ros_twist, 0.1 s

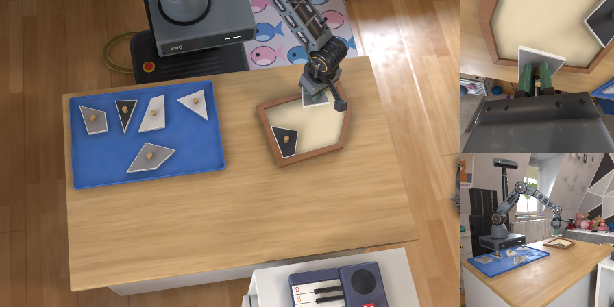R 448 287 85, 0 -1 -100, 42 -91 1, 13. Camera 1092 -88 1420, -36 8 -93, 20 98 1

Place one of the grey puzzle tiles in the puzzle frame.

twist: {linear: {x: 0.023, y: 0.143, z: -0.069}, angular: {x: 0.02, y: 0.02, z: 0.13}}
gripper: {position: 0.000}
